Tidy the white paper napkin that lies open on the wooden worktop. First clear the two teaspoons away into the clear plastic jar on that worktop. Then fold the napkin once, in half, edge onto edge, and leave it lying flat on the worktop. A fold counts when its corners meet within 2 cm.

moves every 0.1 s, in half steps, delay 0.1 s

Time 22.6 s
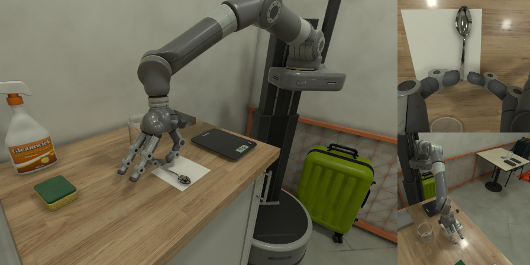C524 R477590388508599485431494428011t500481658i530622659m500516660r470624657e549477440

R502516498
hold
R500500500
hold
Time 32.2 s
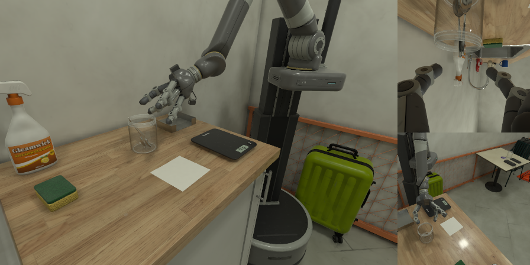C524 R460552425421548461545502411103t500437681i530624657m500563682r470625657e561433469

Rt500486496
hold
R502500498t500501499m500497500
R513502487505498494500t500511500m500488500
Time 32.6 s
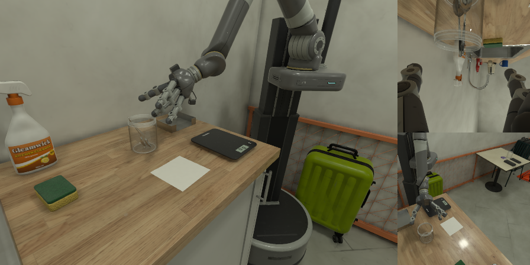C524 R460552425421548461545502411152t500409676i530624657m500589678r470625657e561433469

R525504472509494489500m500488500
R538504458512492483500t500511499m500490499
R547504448514490477500t500508499m500489499
R550504443519490474500t500507499m500490500
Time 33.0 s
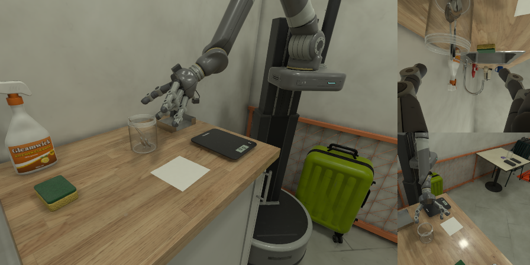C524 R465553419427556461549503413133t500420677i530624657m500576678r470625657e565431467

R552504441519488472500t500506500m500495500
R554506441519488472500t500507500m500497500
R552506443519490474500t500497500i500499501m500495500
R552504439519488474500t500501501i500496504m500489501r500497502
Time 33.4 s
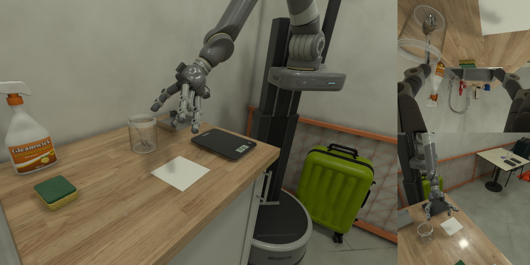C524 R477555407443575465557505418117t500428676i530624657m500568678r470625657e571428463

R552506439517488472500t500503499i500501500m500500501r500500499
R550510443517490472500t500503500i500501500m500499501r500500499
R548516444519490472500t500504499m500505499r500503498e491524469
R550526443519488472500m500503499e486534462
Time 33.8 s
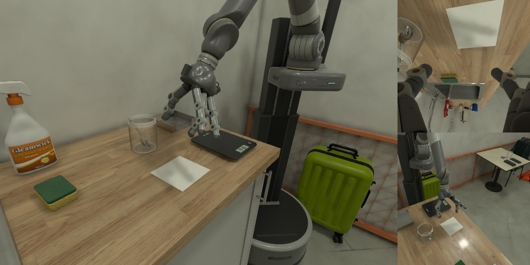C524 R489557394462588472565504424111t500430676i530624657m500564679r470623658e572430459

R548534444517488472500i500501499
R543546450517488474500
R541556452519488474500
R539562456519490474500
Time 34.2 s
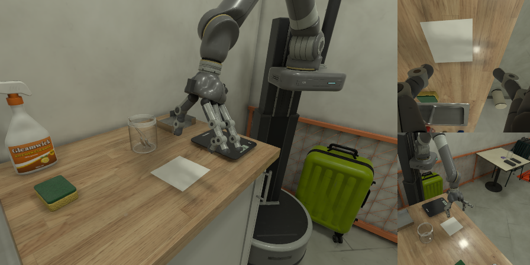C524 R500564382484597483572500431111t500431676i530624657m500566678r470625656e568439450

R534560459514492477500
R525546470510492483500
R516530481507494489500
R509516491503498494500
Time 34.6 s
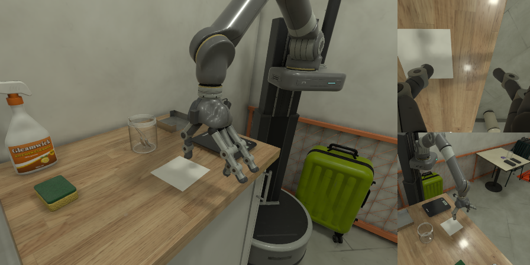C524 R508577373501600495577496436111t500432676i530625657m500566678r470625657e562455440

R504506498500500498500
hold
hold
R498514500500498500500
